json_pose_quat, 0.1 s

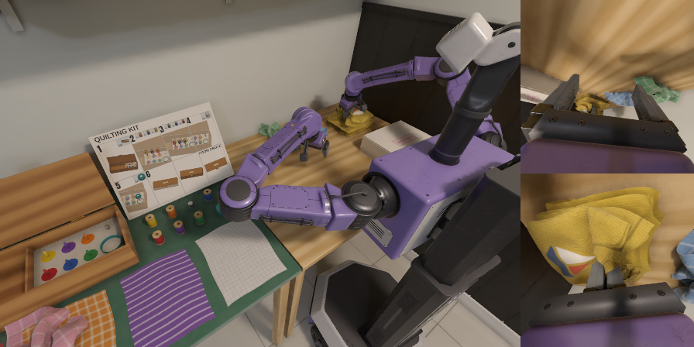R 633 -244 65, 23 -24 -94, -11 96 -27, 8. L 414 122 128, 30 -44 -85, 82 57 0, 94. Base. Camera -210 635 717, 67 -31 -67, -44 -90 -2
{"right": {"position": [0.633, -0.244, 0.065], "rotation": [0.106, -0.071, 0.983, -0.129], "gripper": 0.008}, "left": {"position": [0.414, 0.122, 0.128], "rotation": [0.244, 0.447, 0.851, -0.128], "gripper": 0.094}, "base": [0.000, 0.000, 0.000]}

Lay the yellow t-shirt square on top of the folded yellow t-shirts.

{"right": {"position": [0.632, -0.236, 0.058], "rotation": [0.106, -0.080, 0.964, -0.232], "gripper": 0.006}, "left": {"position": [0.414, 0.123, 0.128]}}
